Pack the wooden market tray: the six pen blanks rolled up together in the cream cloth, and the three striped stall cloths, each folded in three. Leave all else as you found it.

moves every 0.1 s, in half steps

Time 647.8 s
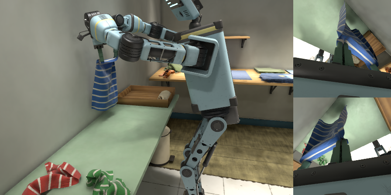C519 R450544578494598479569519570003e513507634 L436542537506598520480481596002e482520476

hold
hold
hold
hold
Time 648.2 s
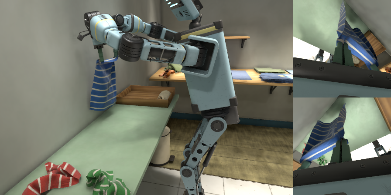C519 R450544578494598479569519570003e513507634 L436542537506598520480481596002e482520476

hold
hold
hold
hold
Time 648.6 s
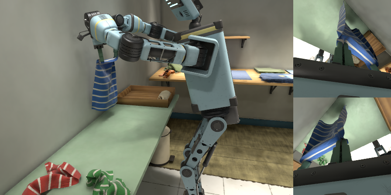C519 R450543578494598479569519570003e513507634 L436542537506598520480481596002e482520476

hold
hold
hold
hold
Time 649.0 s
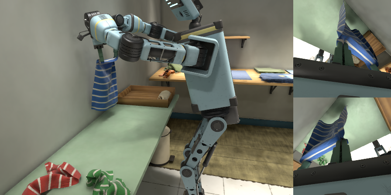C519 R450544578494598479569519570003e513507634 L436542537506598520480481596002e482520476

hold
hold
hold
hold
